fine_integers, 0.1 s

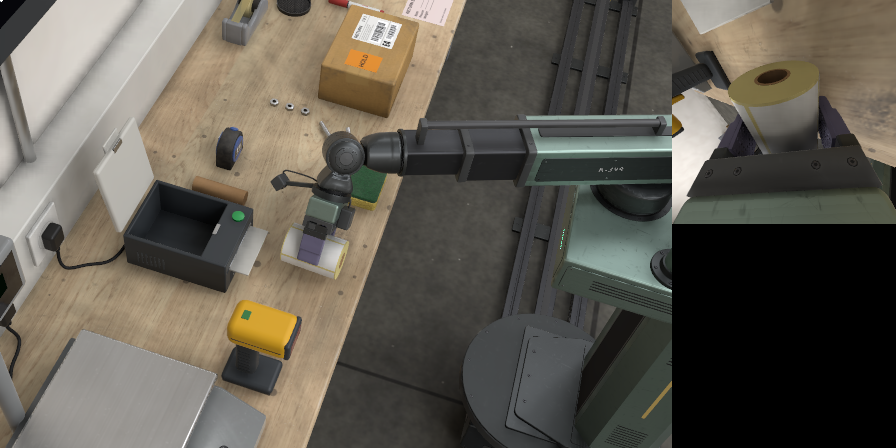R 577 335 960, 2 58 -81, -3 -81 -58, 71. Camera 374 1249 2213, 12 -61 -78, -95 -30 10
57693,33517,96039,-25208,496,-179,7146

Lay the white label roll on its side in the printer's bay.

57694,33434,97351,-24138,478,-178,6356
